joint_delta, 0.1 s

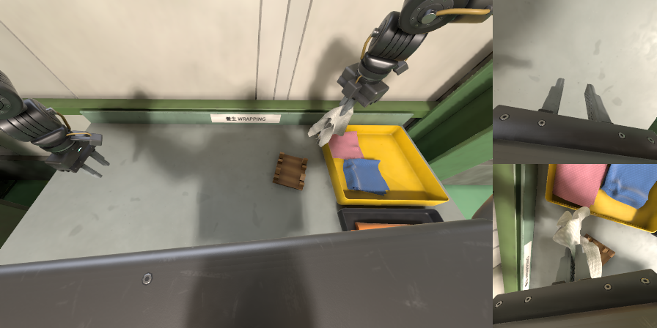R joints 129 45 -125 111 -71 16 40, 513 -347 251, 12 0 -99, -92 -38 -11, 4. L joints 121 62 -130 116 -73 7 -140, 431 444 143, 0 0 -100, -98 18 0, 35. Torso joints 724. Base. Head -5 58. Camera 119 -7 605, 53 -5 -85, -9 -100 0

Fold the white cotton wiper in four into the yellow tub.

R508551485472486483462501 L500500500500500500500500 E500500
